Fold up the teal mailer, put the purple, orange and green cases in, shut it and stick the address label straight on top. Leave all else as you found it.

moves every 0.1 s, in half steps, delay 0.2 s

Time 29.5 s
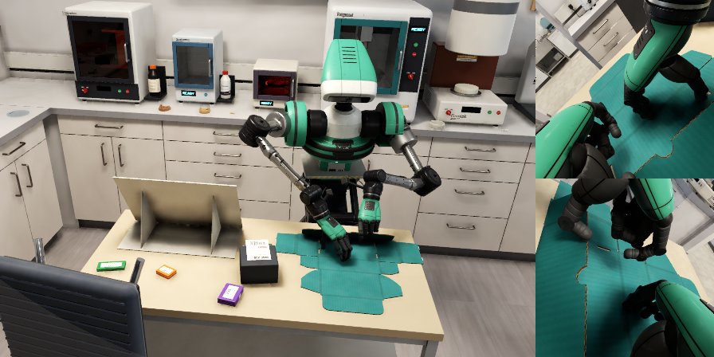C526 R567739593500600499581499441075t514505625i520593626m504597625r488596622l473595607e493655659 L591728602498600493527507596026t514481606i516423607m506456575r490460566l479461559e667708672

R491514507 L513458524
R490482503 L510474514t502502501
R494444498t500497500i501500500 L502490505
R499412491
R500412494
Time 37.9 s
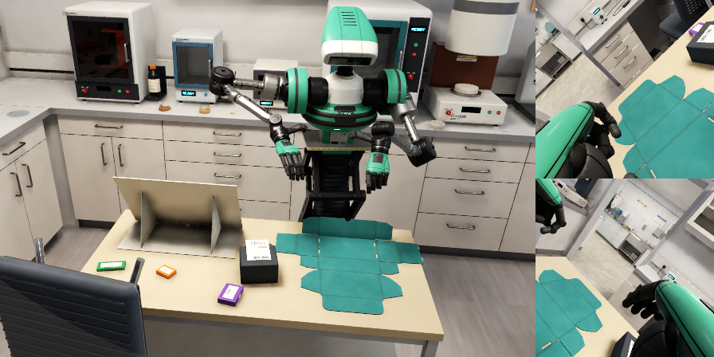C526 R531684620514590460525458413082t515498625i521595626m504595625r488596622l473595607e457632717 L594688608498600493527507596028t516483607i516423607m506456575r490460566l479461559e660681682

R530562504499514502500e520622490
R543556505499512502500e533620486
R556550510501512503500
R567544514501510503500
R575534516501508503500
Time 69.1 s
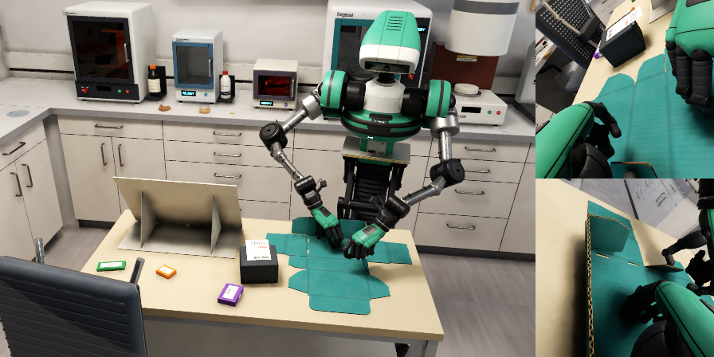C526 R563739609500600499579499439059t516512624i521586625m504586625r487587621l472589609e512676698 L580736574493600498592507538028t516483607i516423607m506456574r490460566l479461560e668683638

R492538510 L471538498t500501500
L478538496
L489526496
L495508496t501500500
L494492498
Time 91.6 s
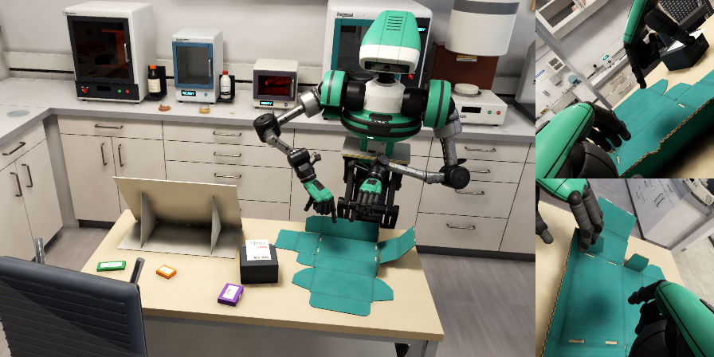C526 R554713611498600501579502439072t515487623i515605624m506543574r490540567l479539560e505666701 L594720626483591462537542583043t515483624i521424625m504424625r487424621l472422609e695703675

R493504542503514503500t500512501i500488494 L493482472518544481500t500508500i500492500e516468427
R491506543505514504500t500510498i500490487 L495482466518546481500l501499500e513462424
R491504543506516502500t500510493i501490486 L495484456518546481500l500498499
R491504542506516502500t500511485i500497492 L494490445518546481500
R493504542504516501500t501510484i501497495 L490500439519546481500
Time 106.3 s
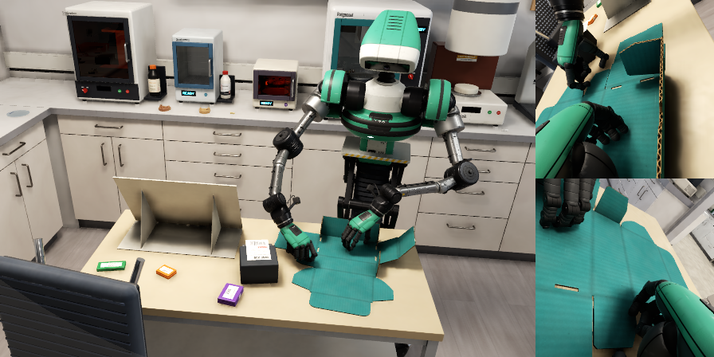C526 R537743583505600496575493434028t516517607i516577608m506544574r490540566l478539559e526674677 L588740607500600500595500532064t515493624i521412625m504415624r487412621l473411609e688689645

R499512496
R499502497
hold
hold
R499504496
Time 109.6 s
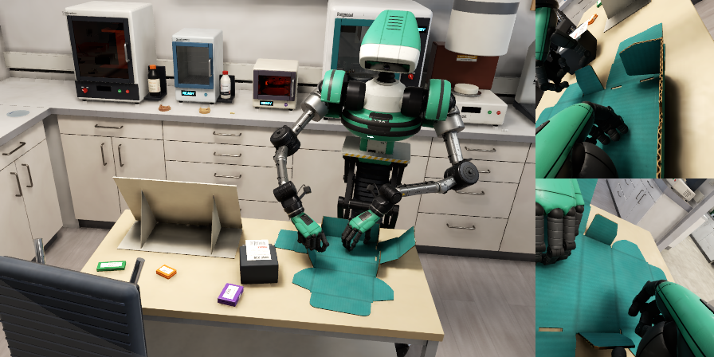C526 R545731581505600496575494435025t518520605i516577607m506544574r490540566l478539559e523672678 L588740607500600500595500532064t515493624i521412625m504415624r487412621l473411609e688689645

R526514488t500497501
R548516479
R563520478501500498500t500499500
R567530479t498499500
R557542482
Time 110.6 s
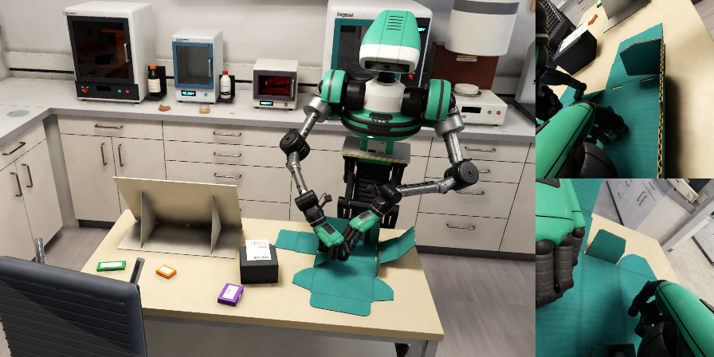C526 R565737576506600496575493434029t516516607i516577607m506544574r490540566l478539559e533675672 L588740607500600500595500532064t515493624i521412625m504415624r487412621l473411609e688689645

R509526493 L509540503
R502508494
R503492497e489494500
R506472494t501500500e480488501
R507456492
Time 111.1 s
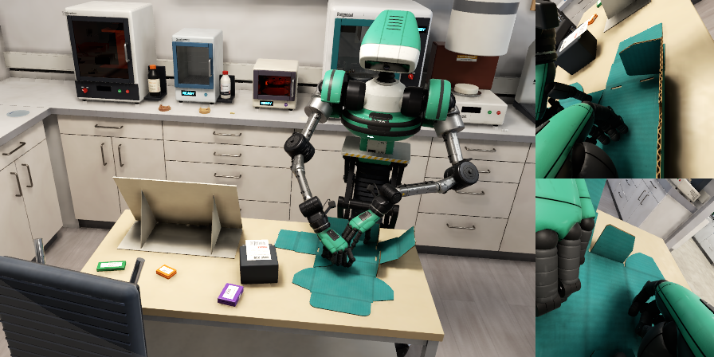C526 R568741575506600496575493434029t515516607i516577607m506544574r490540566l478539559e536676671 L588740607500600500595500532064t515493624i521412625m504415624r487412621l473411609e688689645

R501452498
R471440517500498500500t501501500
R436434541t500501500
R411448559501498498500
R401470569501498498500
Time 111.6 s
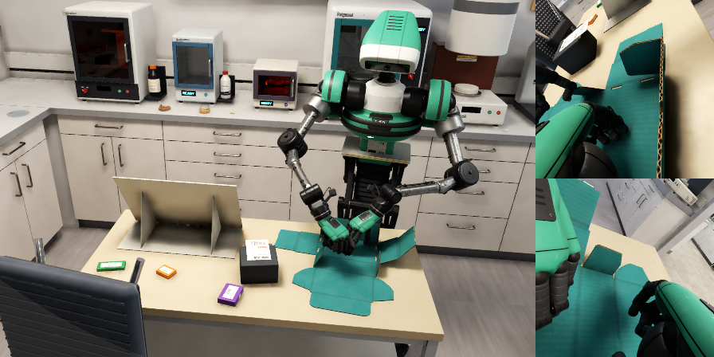C526 R563726579505600495576493435028t516517607i516577607m506544574r490540566l478539559e525672676 L588740607500600500595500532064t515493624i521412625m504415624r487412621l473411609e688689645

R395496573503496499500
R397516574503496499500e446490574
R400538570e458492570
R404550567503498499500
R414558561503496499500
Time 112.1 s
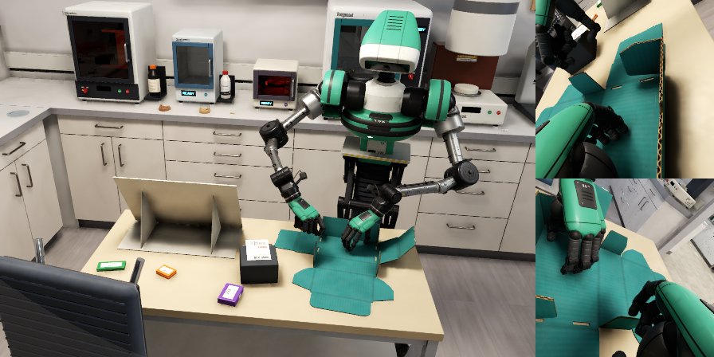C526 R538725598506600495577492437028t516517607i516577607m506544574r490540566l478539559e510670695 L588740607500600500595500532064t515493624i521412625m504415624r487412621l473411609e688689645

R426558552
R441550540502498501500
R456538529500498500500
R476536515
R492536504
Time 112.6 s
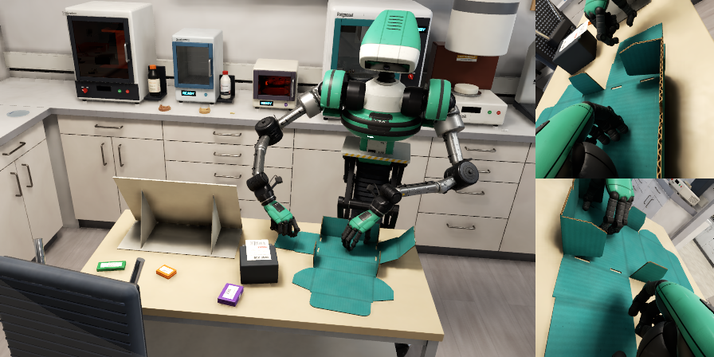C526 R521737611506600495578492438028t516517607i516577607m506544574r490540566l478539559e507671705 L588740607500600500595500532064t515493624i521412625m504415624r487412621l473411609e688688646

R501524496
hold
hold
hold
R499504497
R501508498
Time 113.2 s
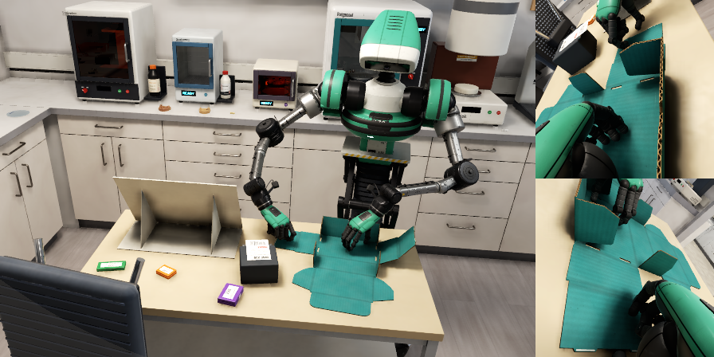C526 R520742612506600495578492439028t516517607i516577607m506544574r490540566l478539559e508673705 L588740607500600500595500532064t515493624i521412625m504415624r487412621l473411609e688688645

R501510498
R501510498
R499510497
R499510497
R499512496
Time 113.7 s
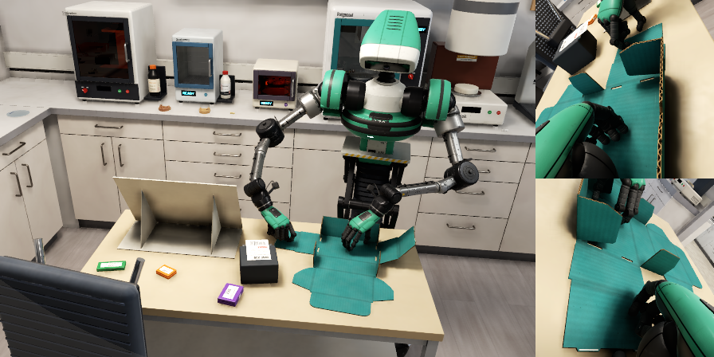C526 R520744612506600495579492439028t516517607i516577607m506544574r490540566l478539559e508674705 L588740607500600500595500532064t515493624i521412625m504415624r487412621l473411609e688688646

R499502496
hold
Rt500499500
hold
hold
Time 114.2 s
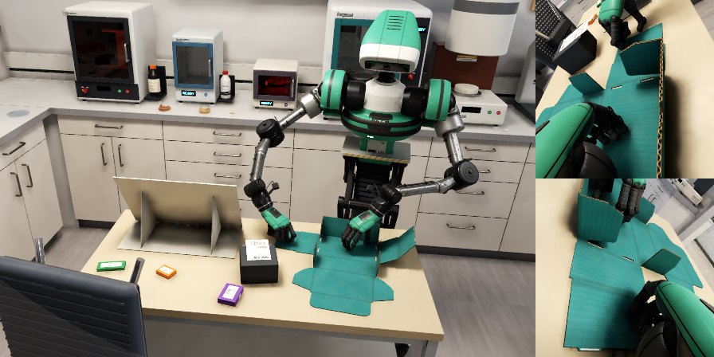C526 R520744612506600495578492439028t516517607i516577607m506544574r490540566l478539559e508674705 L588740607500600500595500532064t515493624i521412625m504415624r487412621l473411609e688688646

hold
R508504494
R518504492
R517504493
Rt501501500
hold
Rt502502499
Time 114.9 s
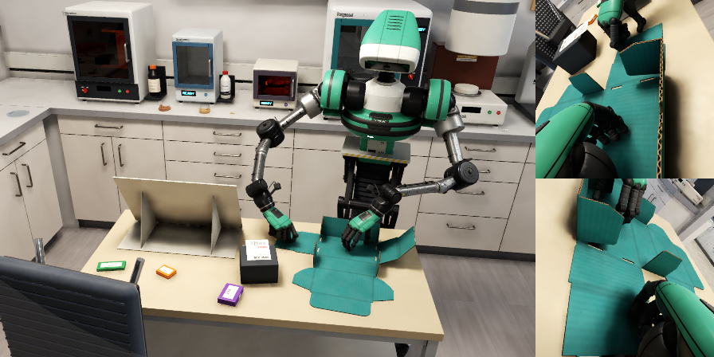C526 R522744612506600495578493438030t514515607i516577607m506544574r490540566l478539559e508674705 L588740607500600500595500532064t515494624i521413625m504416624r487412621l473411609e688688645

Rt502503499
Rt503503499
hold
R506504494t503503499
R506504494
R506504494
hold
R508500494t503503498
R508494494
R508482494
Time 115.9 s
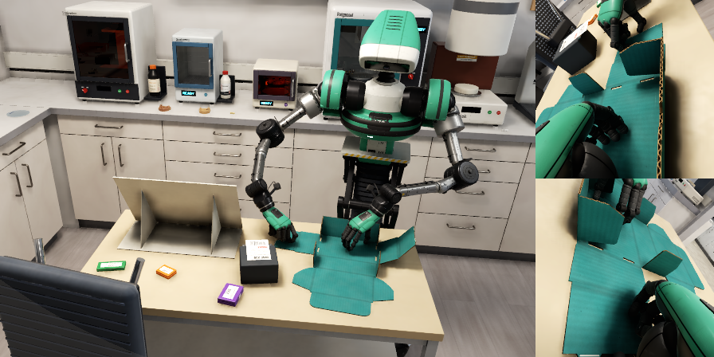C526 R522744612506600495579493439029t516517607i516577607m506544574r490540566l478539559e508674705 L588740607500600500595500532064t515494624i521413625m504416624r487412621l473411609e688688646

R511472493
R513462492
R515458493
R513472492
R508490494
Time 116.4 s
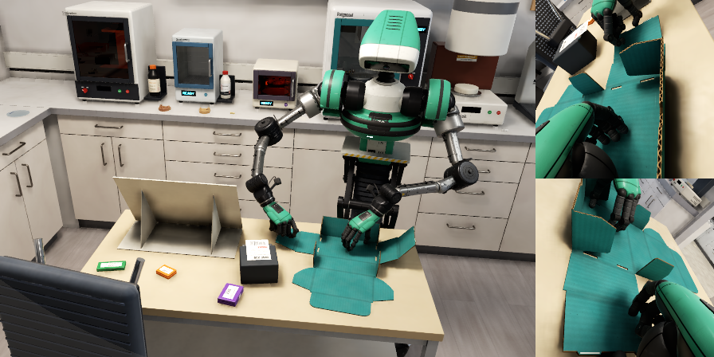C526 R523736612506600495579492439027t517518606i516577607m506544574r490540566l478539559e506671706 L588740607500600500595500532064t515494624i521413625m504416624r487412621l473411609e688688646

hold
Rt501500499
R506502494t501500500i500497500
R515496493t499499500i500495500
R527490490
R538484488i501495500
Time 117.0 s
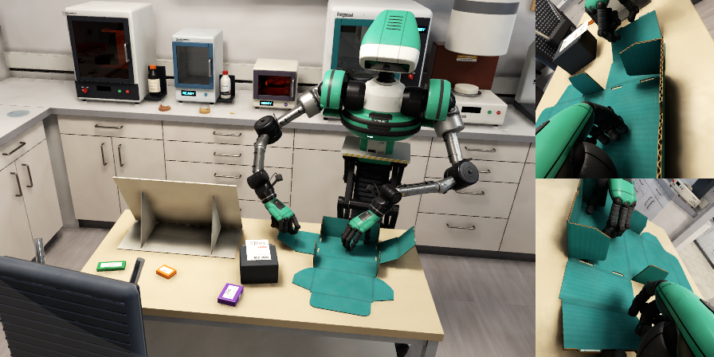C526 R524734611506600495579492439027t517518606i516576608m506544574r490540566l478539559e506671706 L588740607500600500595500532064t515494624i521413625m504416624r487412621l473411609e688688646

R543482486t501503500i500499500
R536492488t501506499i500498499m500500498r500500498l501500499
R518506492m500500497
R490524499503498499500t501507499i500497499r500500497l500500498
R464536504t501506499i501496499m500500498l500500498
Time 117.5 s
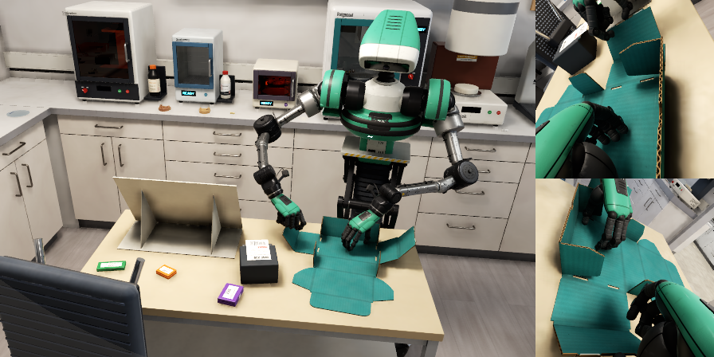C526 R530729610505600495579493439025t516517607i517571607m506544573r490541565l479539559e505670706 L588740607500600500595500533064t515493624i521413625m504416624r487412621l473411609e688688646

R449542507t501506499m500500498r500500498
R449542507t500504500i500499500
R465546502t501504500i500498501
R492552497t500503500i500497500
R527540490t500500501i499502501m500500504r500500504l500500503e510512491
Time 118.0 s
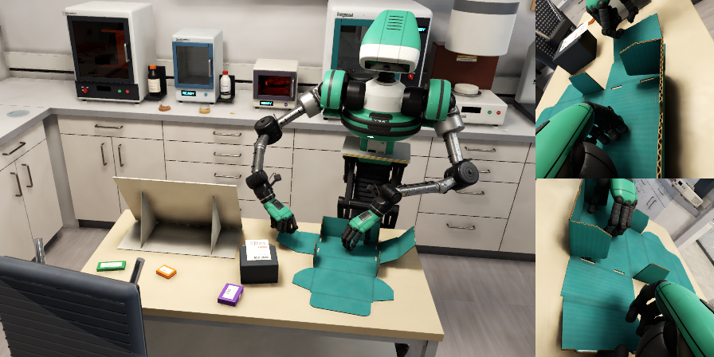C526 R520737612506600496579493439016t516524606i518567606m506544570r490540562l479540556e507672706 L588740607500600500595500532064t515493624i521412625m504415624r487412621l473411609e688688646

R545514486t500499501r500500502l500499502
R547484483i499505502m500500502r500500502l500500502
R545464480i500502501m500500501r500500501l500500501
R550444480t505505497m500500501
R555434482t506506497
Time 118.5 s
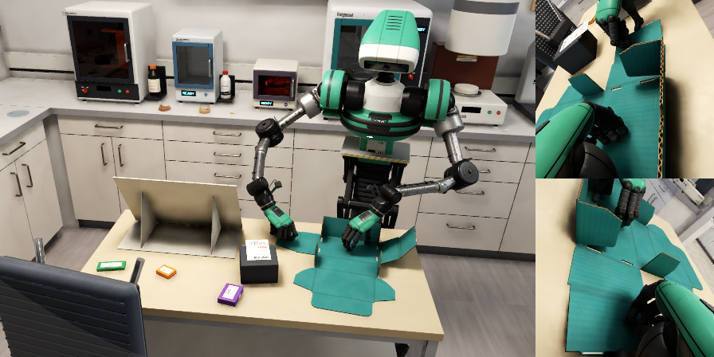C526 R524740611505600496579493439020t513521609i517569608m506543573r491540565l479539559e507672705 L588740606500600500595500533065t514498624i520417624m504418624r487412621l473411609e689689646

R557446484t506508497i500499500
R540454484t503505498 Lt501496501
R534460489
R534462489r499500500
R539466486
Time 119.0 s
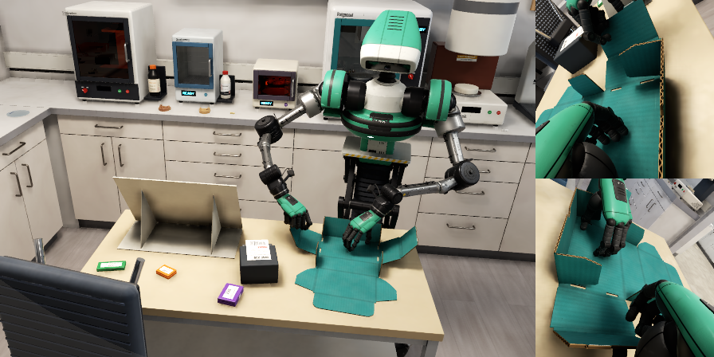C526 R536725608505600496579493439018t518523606i517569608m506543574r491541566l479539559e506669704 L589740606500600500594500533065t515496624i520416625m504416624r487412621l473411609e689689646

R546472485t501506498
R548476485r500499501
R548478483e504494482
R548484483t501506498
R551492482
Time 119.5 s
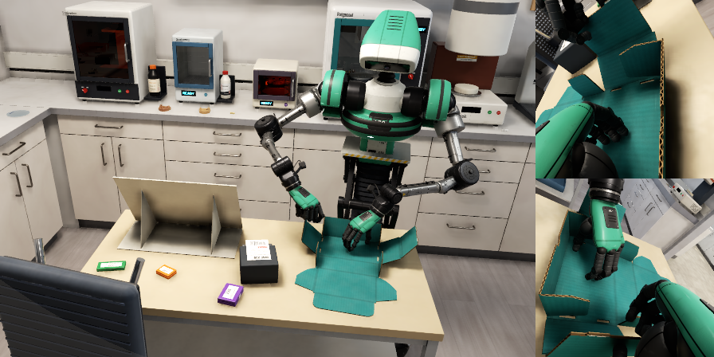C526 R547717606506600496579493440018t517524607i517569608m506545576r490540566l478539560e506668700 L589740606500600500594500533065t514497624i520416625m504417624r487412621l473411609e688688646

R551498482t502507497
R549500482t503508497m501497496
R529504483
R510498491
R498466495m500500501
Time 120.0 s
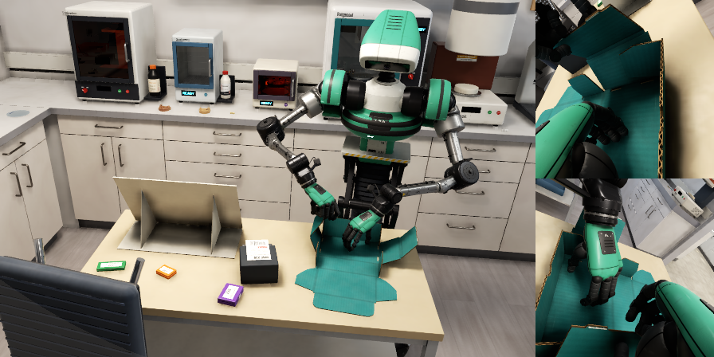C526 R560714603506600496580493440012t518529605i517569608m506543574r490540566l478539560e509669695 L589740606500600500594500533065t514496624i520416625m504417624r487412621l473411609e688688646

R493438491497500501500t500499500
R482470466489490507500t500498501m499501501
R470528440480480514500t499496502
R463566425474474518500t499496502
R461568424472474520500t499497501
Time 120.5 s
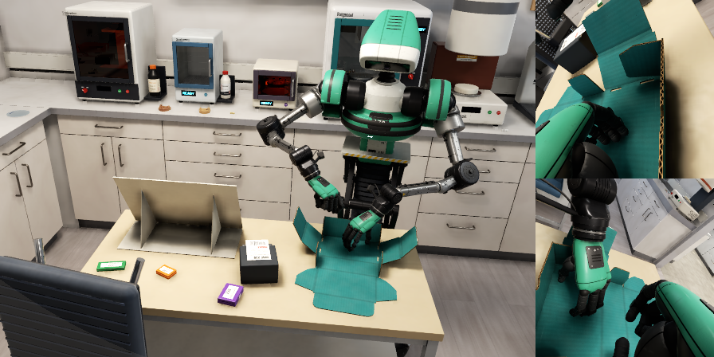C526 R558707599503600491582493443012t519529605i517569608m506543574r490540566l478539560e510668692 L589740606500600500594500533065t514496624i520416625m504417624r487412621l473411609e688688646

R465562432470474519500
R470552442470474519500t499499500
R474544454469474521500
R481536465472474520500
R488522479481484512500
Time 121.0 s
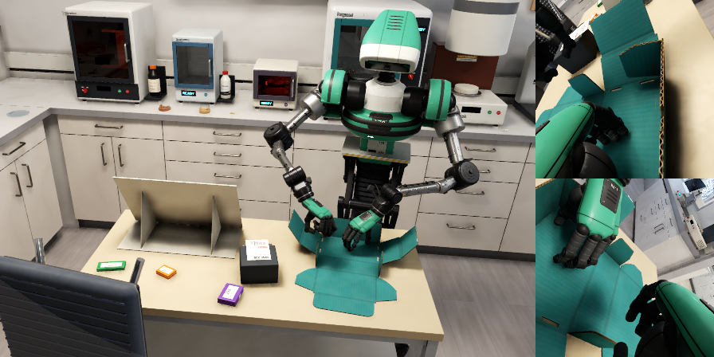C526 R549722582491594466594496465016t517525606i517569608m506544574r490540566l478539560e518673685 L589740606500600500594500533065t514497624i520416625m504417624r487412621l473411609e688688646

R495510490492494504500
R495504496
hold
R498504495
R505514491500498500500
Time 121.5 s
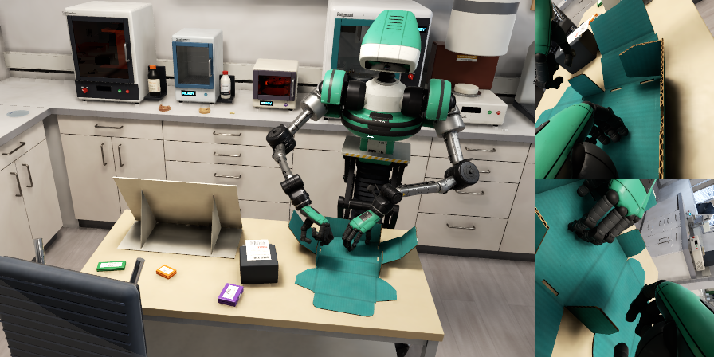C526 R547725578489588455597500475016t517525606i517569608m506544574r490540566l478539560e519674685 L589740606500600500594500533065t514497624i520416625m504417624r487412621l473411609e688688646

R512526490
R512540491
R506546494
R501534496
hold
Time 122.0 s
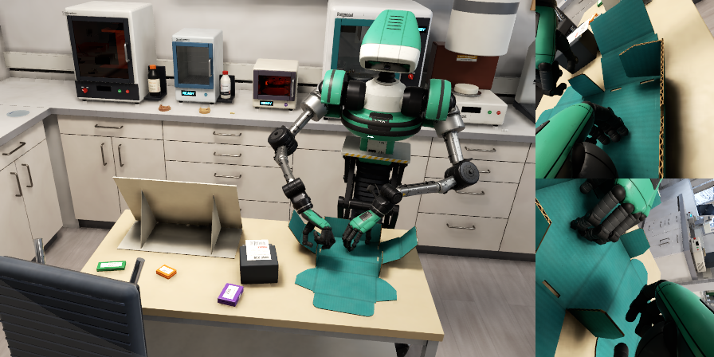C526 R549730577489588455597500475016t517525606i517569608m506544574r490540566l478539560e522676683 L589740606500600500595500533065t514497624i520416625m504417624r487412621l473411609e688688646

R497504497
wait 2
R498502495
Rt501505500i501495499
hold
Ri500495500
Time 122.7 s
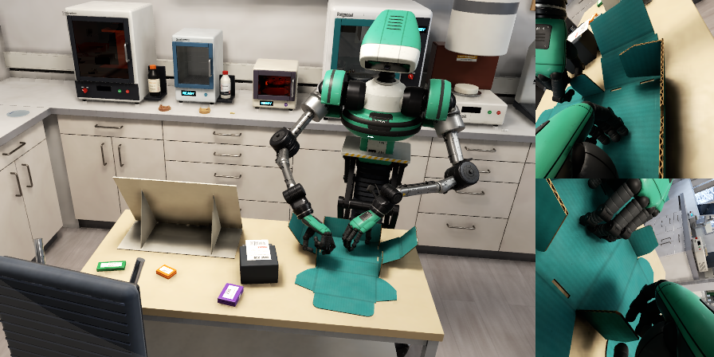C526 R550733577489588454597500475014t517526606i517568608m506544574r490540566l478539560e522677683 L589740606500600500594500533065t514497624i520416625m504417624r487412621l473411609e688688646

Rt500502500i500495500
Ri500495500
Rt500502500i501495500
Rt500503500i501495500
Rt500504500i501495500
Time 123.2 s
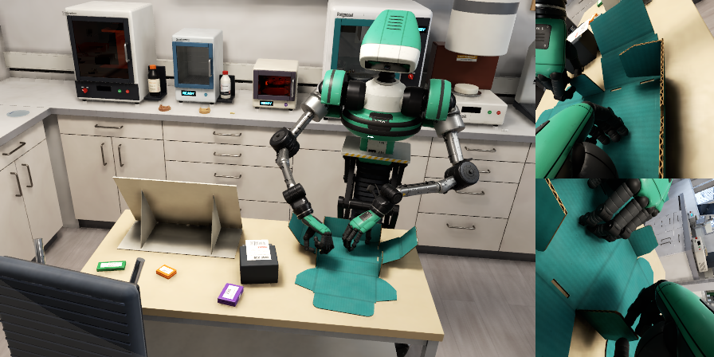C526 R550733577489588454597500475005t518531606i518560608m506543574r490540566l478539560e522676683 L589740606500600500594500533065t514497624i520416625m504417624r487412621l473411609e688688646

Ri500495500
Rt500503500i500495500
Rt500503500i500496500
Rt500503500
Rt500504500
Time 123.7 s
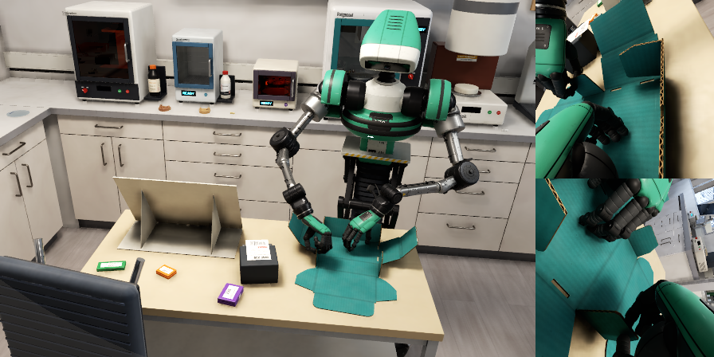C526 R550733577489588454597500475000t518536607i519553608m506543574r490540566l478539560e522676683 L589740606500600500594500533065t514497624i520416625m504417624r487412621l473411609e688688646

Rt501505496i502493495m500500499r500501499l501500499
Rt501512492i503486490m500500497r500500497l501500497
Rt502517487i504482485
R501498504t502517489i503483487m500500497r500500497l501500497
R505486517t503518488i504481486m500500497r500500497l501500498e477492517
R509480529m500500497r500500497l500500498
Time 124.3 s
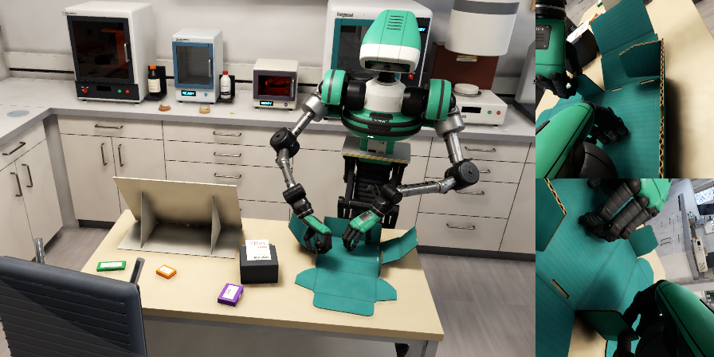C526 R550733577489588454597500476000t518538606i519552608m506543571r490540564l479539557e522677683 L589740606500600500595500533065t514497624i520416625m504417624r487412621l473411609e688688646

R508480537m500500497r500500497l500500498
R509484541
R508490543m500500497r500501497l500501498 L508538503
R510498544
R511508546i505482484m500500497r500501498l500501498
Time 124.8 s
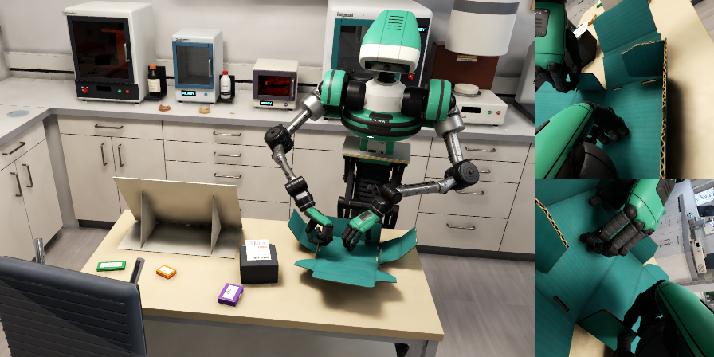C526 R552728585488588454597500475000t518538606i519551609m506544567r490540560l479539554e515675692 L588740607500600500595500532065t514497624i521417625m505417624r487412621l473411609e688688646

R511516546
R510526544
R509534541m500501499r500501499l500501499
R507542539
R505542527
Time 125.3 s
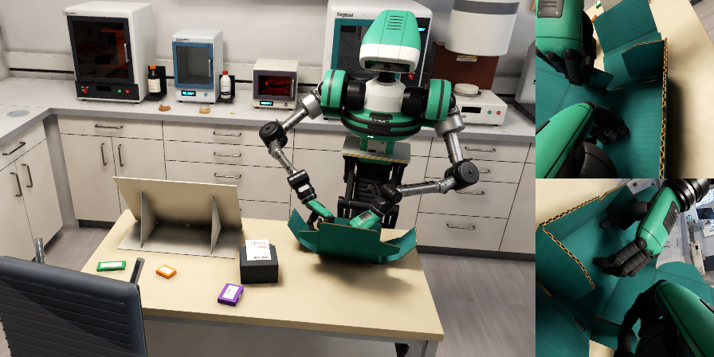C526 R554728596489588453597499475000t517538606i519551609m506544564r490541557l478541552e510675701 L588740607500600500595500532065t514496624i521416625m505416624r487412621l473411609e688688646

Rt503519489r499502499
hold
R496516494
hold
hold
hold
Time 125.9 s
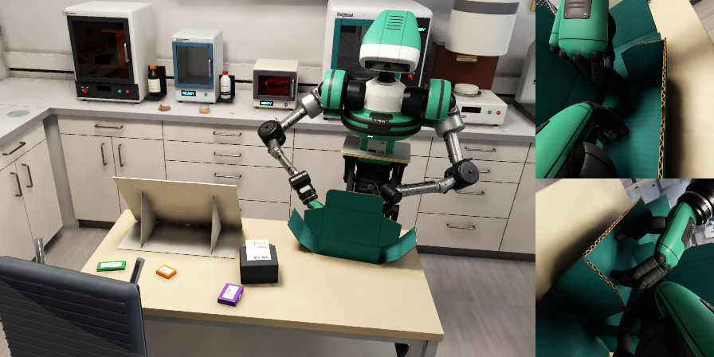C526 R556732602489588454597499475000t518537606i519551608m506545563r490543556l478542551e510675704 L589740607500600500595500532065t514496624i521416625m504415624r487412621l473411609e688688646

L501506496
L505502498
L502474494t501499500
L502438494
L497410490
L501410492501502503500
